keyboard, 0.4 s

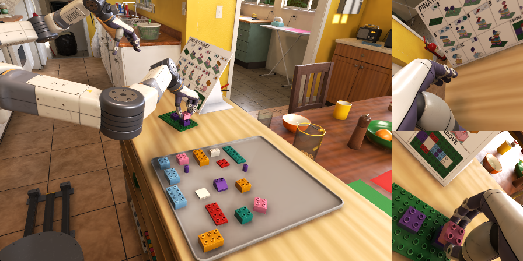R -25 438 899, 0 100 1, 76 -1 65, 27, tips 15 26 124, 24 68 125, 6 68 125, -10 42 56, -22 42 51. L -291 247 1106, 0 100 0, -69 0 -72, 96, tips 15 12 123, 21 -106 124, 4 -106 125, -13 -107 122, -28 -104 102. Camera 495, 2 50 87, 100 -4 0

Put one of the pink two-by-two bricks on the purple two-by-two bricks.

R> f6 q1 j1 x14
